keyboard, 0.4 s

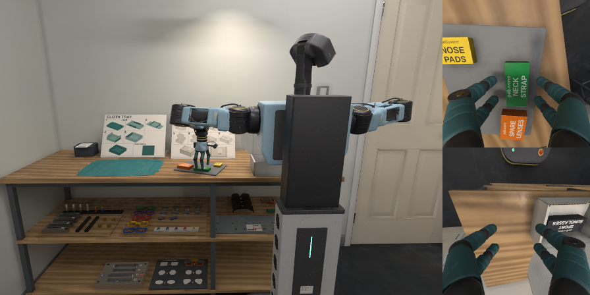R 510 363 1440, -18 97 16, -98 -17 -7, 60, tips 18 -38 131, 19 38 131, -19 38 131, -19 -38 131. L -104 471 1476, 0 100 -1, -32 -1 -95, 61, tips 18 39 131, 19 -38 131, -19 -38 131, -19 38 131. Base. Camera 514, 0 25 97, 100 -1 0

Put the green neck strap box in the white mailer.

L> a1 f9 x2 index 0 1 0 middle 0 1 0 ring 0 -1 0
